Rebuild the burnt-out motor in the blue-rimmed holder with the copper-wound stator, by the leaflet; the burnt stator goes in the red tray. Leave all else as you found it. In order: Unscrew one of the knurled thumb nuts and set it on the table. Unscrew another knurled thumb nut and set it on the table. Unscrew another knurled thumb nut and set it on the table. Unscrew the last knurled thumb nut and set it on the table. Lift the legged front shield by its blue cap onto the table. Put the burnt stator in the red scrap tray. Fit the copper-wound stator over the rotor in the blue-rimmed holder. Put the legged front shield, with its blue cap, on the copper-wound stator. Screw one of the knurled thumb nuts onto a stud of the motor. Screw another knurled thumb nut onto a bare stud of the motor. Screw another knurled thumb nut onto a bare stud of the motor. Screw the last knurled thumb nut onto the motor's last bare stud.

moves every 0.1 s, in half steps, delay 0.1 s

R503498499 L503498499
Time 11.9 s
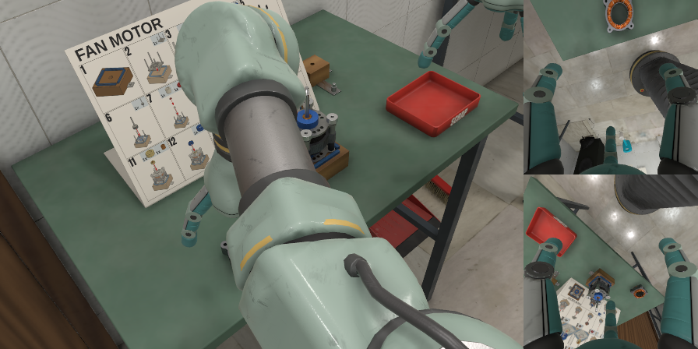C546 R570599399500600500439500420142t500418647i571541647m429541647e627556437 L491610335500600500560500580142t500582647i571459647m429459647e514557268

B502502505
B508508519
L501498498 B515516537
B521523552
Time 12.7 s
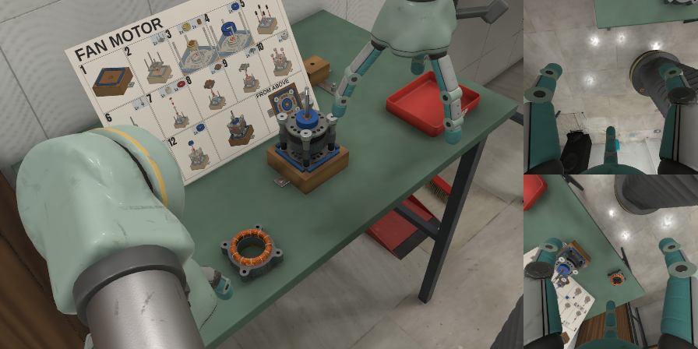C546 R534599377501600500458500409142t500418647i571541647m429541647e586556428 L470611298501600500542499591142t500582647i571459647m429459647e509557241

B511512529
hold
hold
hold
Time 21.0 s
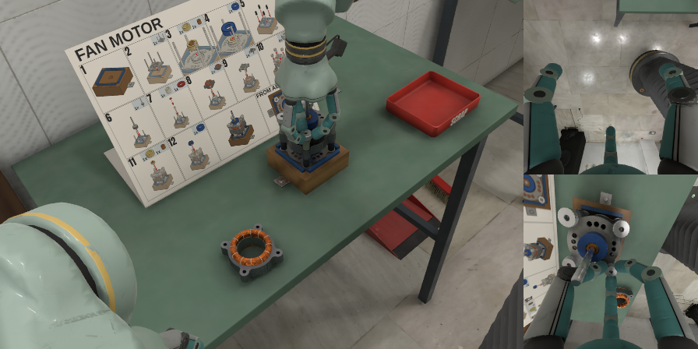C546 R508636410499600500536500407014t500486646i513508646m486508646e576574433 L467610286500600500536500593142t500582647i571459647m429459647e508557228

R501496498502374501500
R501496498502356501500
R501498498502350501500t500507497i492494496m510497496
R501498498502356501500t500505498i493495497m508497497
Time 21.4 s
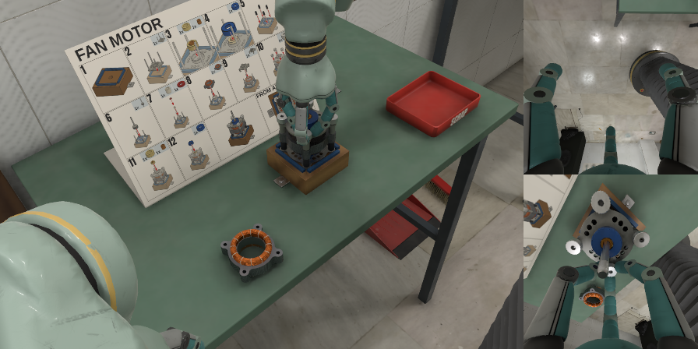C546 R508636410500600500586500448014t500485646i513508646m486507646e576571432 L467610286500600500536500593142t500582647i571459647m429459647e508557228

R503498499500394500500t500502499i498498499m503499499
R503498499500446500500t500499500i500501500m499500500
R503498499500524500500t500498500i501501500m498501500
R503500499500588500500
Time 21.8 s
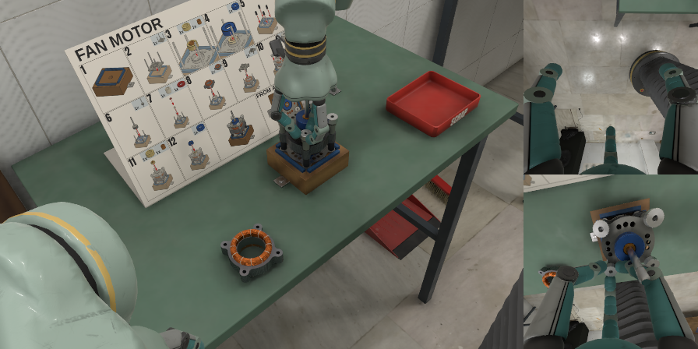C546 R508636410500600500600500499016t500484646i513509647m485507646e576570432 L467610286500600500536500593142t500582647i571459647m429459647e508557228

R503500499500630500500
R503498499499650502500
R503498499499656502500m501499500
R503496499497652501500t500503501i496497500m503499501
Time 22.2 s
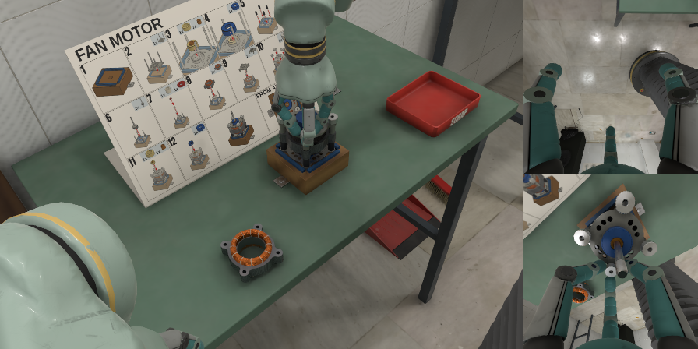C546 R508636410500600500584501445019t500483646i515509647m484509646e576572432 L467610286500600500536500593142t500582647i571459647m429459647e508557228

R503496499498612499500t500504500i500499499m504499500
R503498499500556500500t500505500i500499499m505498500
R503498499500478500500t500503498i495498497m504497497
R504498498500412500500t500506496i489495495m507494495
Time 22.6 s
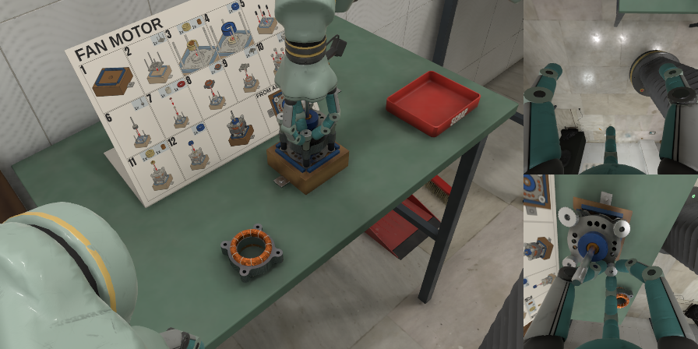C546 R508636410499600500532500405016t500485647i515508647m486509647e576575433 L467610286500600500536500593142t500582647i571459647m429459647e508557228

R503498499500370500500t500507496i488494495m508494495
R503496499502350501500i491494496
R503496499502344501500i491493496m510495495
R503496499502348501500t500506497i493495496m509496496
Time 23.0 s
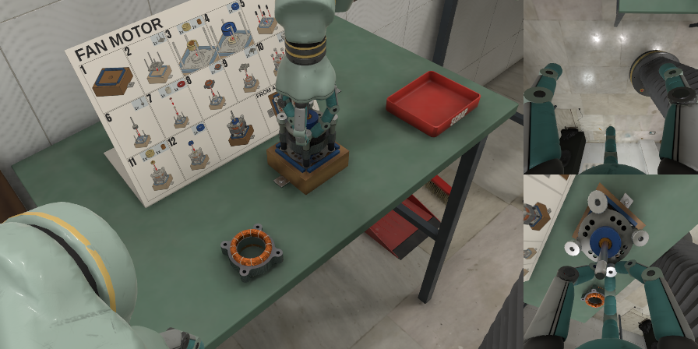C546 R508636410499600500584500446015t500485646i512509646m485507646e576572432 L467610286500600500536500593142t500582647i571459647m429459647e508557228

R503496499500388500500t500502499i498498499m503499499
R503496499500444500500t500499500i501500500m499500500
R503498499500522500500t500498500i502501500m498501500
R503498499500588500500
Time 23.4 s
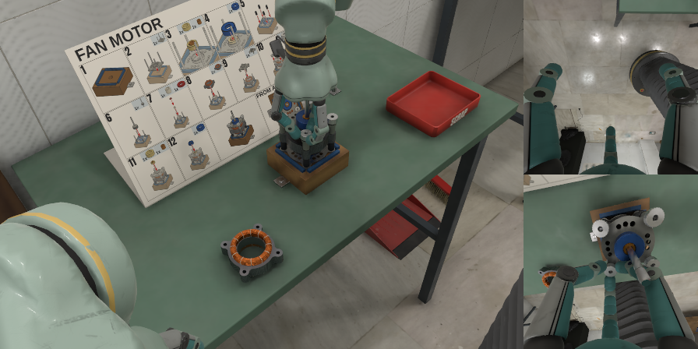C546 R508636409500600500600500498017t500484647i513509647m484507647e576570432 L467610286500600500536500593142t500582647i571459647m429459647e508557228

R503498499500630500500
R503498499500650500500
R503498499500656500500
R503498499499652502500t500504500i497497500m504499500
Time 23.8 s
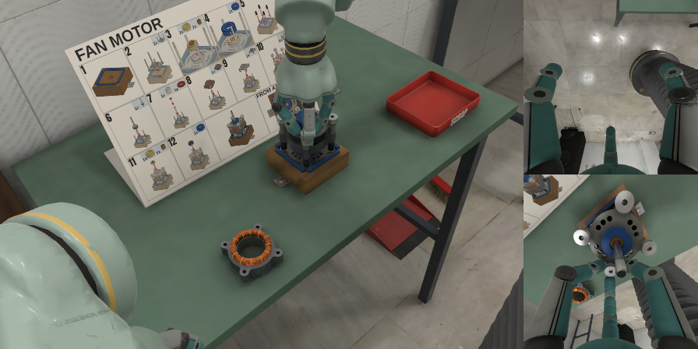C546 R508636410500600500584500445019t500483647i515510647m483508647e576572432 L467610286500600500536500593142t500582647i571459647m429459647e508557228

R503498499499612502500t500505500i496497500m505499500
R503498499500556500500t500505500i496497500
R503498499500478500500t500502499i497498499m503499499
R503498499500412500500t500506497i492496496m507495496
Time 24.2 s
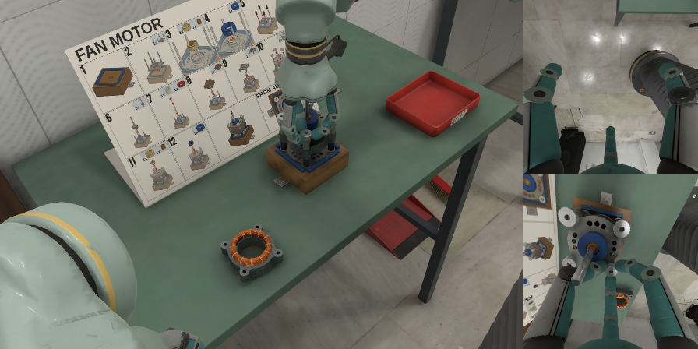C546 R508636410499600500532500405016t500485648i514508648m486508647e576574433 L467610286500600500536500593142t500582647i571459647m429459647e508557228

R503498499500370500500t500509495i488493493m511493493
R503498499500350500500t500510494i487492492m513494492
R503498499502344501500t500510495m513495493
R503496499502348501500t500507497i491494495m510497496
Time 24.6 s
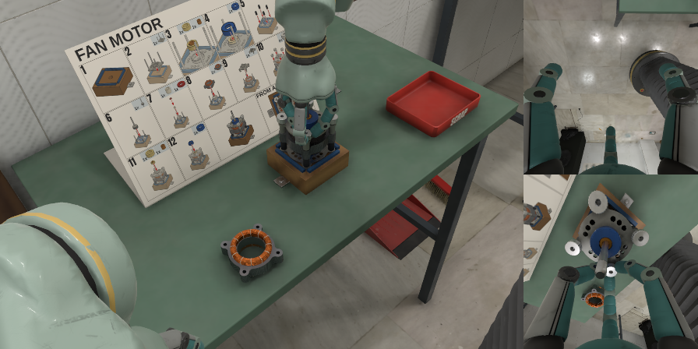C546 R508636410500600500578500437014t500485646i512508647m486506646e576572433 L467610286500600500536500593142t500582647i571459647m429459647e508557228

R503496499502388501500t500502500i497498499m503499499
R503496499500444500500t500499500i501500500m499500500
R503498499500522500500t500498500i502501500m498501500
R503498499500586500500t500498500i503501500m498502500
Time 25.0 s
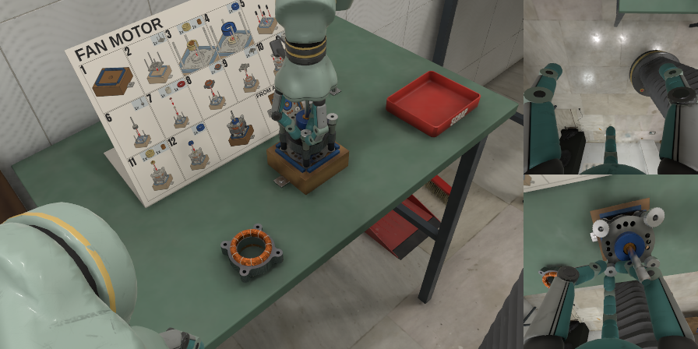C546 R508636409499600500600501498017t500484647i513509647m484506647e576570432 L467610286500600500536500593142t500582647i571459647m429459647e508557228

R503498499500630500500
R503498499500650500500m500501500
R503498499499658502500
R503498499497652501500t500505500i496497500m505499500
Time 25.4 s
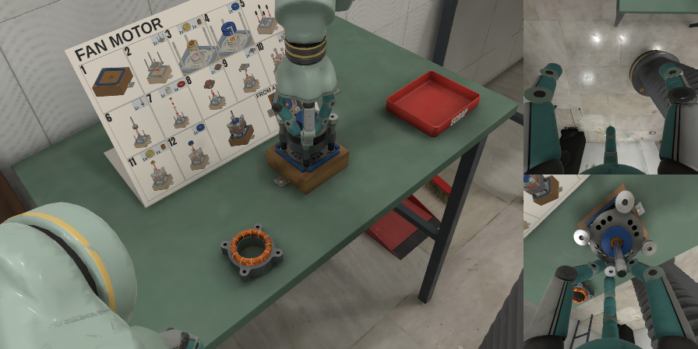C546 R508636409499600500584501446020t500482647i515510647m483508647e576572432 L467610286500600500536500593142t500582647i571459647m429459647e508557228

R503498499499612502500t500506500i495496500
R503498499498556499500t500504500m505498500
R503498499500478500500t500504498i496498498m503499499
R503498499500412500500t500507496i491496495m507495496
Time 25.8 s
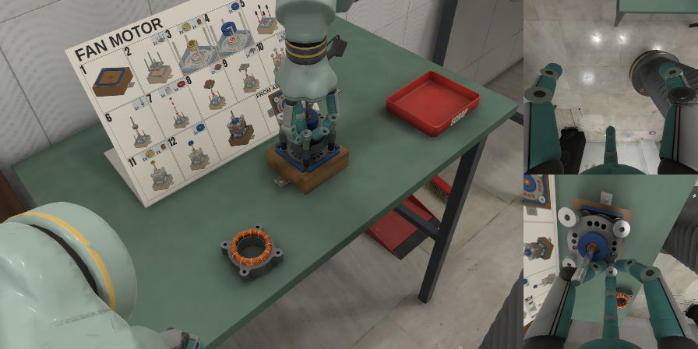C546 R508636410499600500532500405016t500485648i514508648m486508648e576574433 L467610286500600500536500593142t500582647i571459647m429459647e508557228

R503498499502368501500t500511495i487494493m512493493
R501498498502350501500t500512494i487492492m514493492
R502496497502344501500
R504496498502350501500t500508496i491494495m510495495
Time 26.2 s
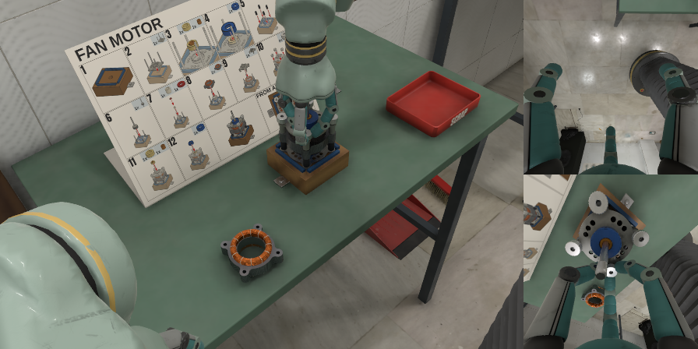C546 R508636410499600500584501446014t500486647i512508647m486506647e576571432 L467610286500600500536500593142t500582647i571459647m429459647e508557228

R503496499500388500500t500503499i497498499m503499499
R503496499500444500500t500499500i501500500m499501500
R503496499500522500500t500498500i502501500m498502500
R503498499500586500500t500497500i503501500m497502500
